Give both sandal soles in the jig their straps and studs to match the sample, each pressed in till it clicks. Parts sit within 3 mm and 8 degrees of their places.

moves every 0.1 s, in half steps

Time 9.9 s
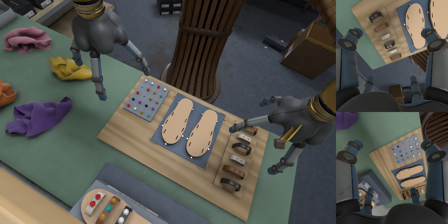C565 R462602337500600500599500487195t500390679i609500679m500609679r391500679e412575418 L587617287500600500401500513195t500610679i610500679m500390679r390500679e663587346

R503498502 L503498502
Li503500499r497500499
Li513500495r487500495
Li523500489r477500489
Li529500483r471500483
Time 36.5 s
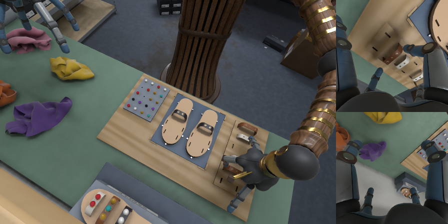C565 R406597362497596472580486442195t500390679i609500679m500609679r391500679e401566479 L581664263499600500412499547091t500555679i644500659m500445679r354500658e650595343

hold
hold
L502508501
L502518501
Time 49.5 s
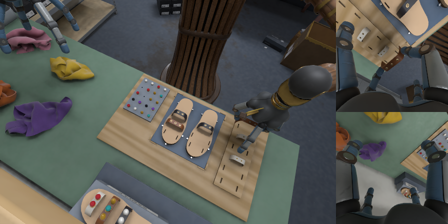C565 R406597362497596472580486442195t500390679i609500679m500609679r391500679e401566479 L589646308500600501412499547077t500547679i627500671m500451678r373500671e684593354

L413498481e417492459
L413498481e416496464
L411498483e414494467
L410500482e413494471
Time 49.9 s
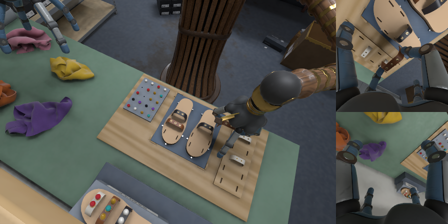C565 R406597362497596472580486442195t500390679i609500679m500609679r391500679e401566479 L569646303500600501412500547077t500547679i626500671m500451678r373500671e666591346

L411500480e412492476
L418502484e418492481
L429508487
L449518490
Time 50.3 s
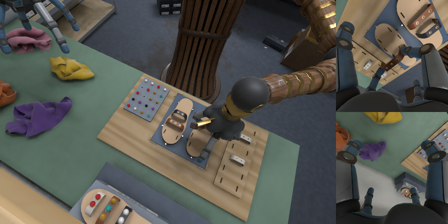C565 R405597362497596472580486442195t500390679i609500679m500609679r391500679e401566479 L551648299500600501412500547077t500547679i626500671m500451678r373500671e648589341

L469528493
L488536498
L499538502
L502532501
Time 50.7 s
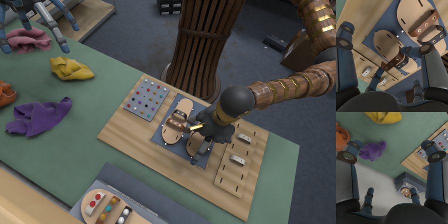C565 R406597362497596472580486442195t500390679i609500679m500609679r391500679e401566479 L548656299500600501412499547077t500547679i626500671m500451678r373500671e643593341

L503526502
L503516502e497504500
L503506500
hold
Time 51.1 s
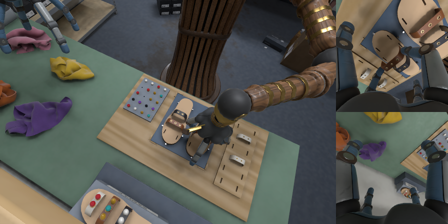C565 R406597362497596472580486442195t500390679i609500679m500609679r391500679e401566479 L548659298500600500412499547077t500547679i626500671m500451678r373500671e644595342

hold
L503498502
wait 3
L500504503
L500508503
L500510503
